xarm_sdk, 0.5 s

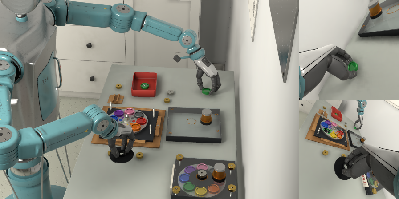R 446 -247 93, 0 0 -100, 58 81 0, 22, tips 15 29 124, 24 65 125, 6 66 125. L 716 257 23, 0 1 -100, -89 46 0, 30, tips 15 -24 124, 24 -70 125, 6 -69 125. Base. Camera 690 -1465 1150, -10 82 -57, 99 12 -1
right.set_servo_cartesian([445.7, -247.5, 93.1, -180.0, 0.2, 144.4])
right.set_gripper_position(192)
right.move_thumb(15.3, 28.6, 124.3)
right.move_index(24.2, 64.6, 125.4)
right.move_middle(6.2, 65.8, 124.8)
left.set_servo_cartesian([716.2, 257.2, 23.4, 179.8, 0.5, -117.3])
left.set_gripper_position(270)
left.move_thumb(15.2, -23.9, 124.1)
left.move_index(23.6, -69.9, 124.9)
left.move_middle(6.5, -68.8, 124.8)
base.move(0.0, 0.0, 0.0)

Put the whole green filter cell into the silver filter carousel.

right.set_servo_cartesian([445.8, -247.7, 93.4, -180.0, 0.2, 144.4])
right.set_gripper_position(62)
right.move_thumb(15.7, 33.1, 123.4)
right.move_index(23.6, 61.1, 124.6)
right.move_middle(6.2, 64.7, 124.5)
left.set_servo_cartesian([662.1, 209.9, 78.7, 179.7, 0.1, -141.8])
left.set_gripper_position(140)
left.move_thumb(16.0, -29.7, 123.2)
left.move_index(23.5, -66.8, 124.4)
left.move_middle(6.5, -67.0, 124.1)
base.move(-0.1, 0.0, 0.0)
